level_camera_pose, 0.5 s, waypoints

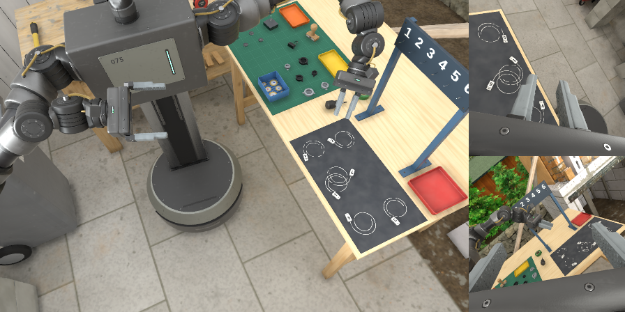R -219 628 488, 99 11 9, 4 36 -93, 110. L 277 858 626, -31 67 -67, -95 -18 26, 26. Camera 1916, -6 87 49, 100 7 0
R445657372599511509504536407110 L569714407469567433405482526026

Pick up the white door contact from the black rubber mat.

L586759395478585453407496537026
